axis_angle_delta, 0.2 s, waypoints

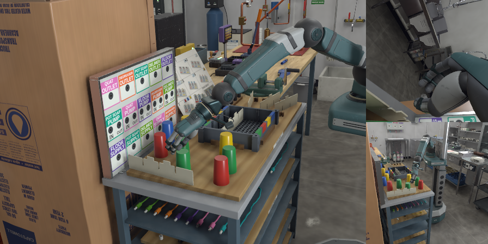R 467 670 152, 49 15 -86, 5 98 20, 20, tips 15 29 124, 24 64 125, 7 64 125. Base. Camera -266 1513 689, 59 -72 -37, -78 -62 -5

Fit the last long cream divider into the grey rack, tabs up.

position: 5.0 -0.4 0.0; rotation: -0.52 -0.78 0.34 9.6; gripper: 2.0; thumb: 0.0 0.0 0.0; index: -0.1 -0.1 -0.1; middle: 0.0 0.0 0.0
base: 0.0 0.0 0.0
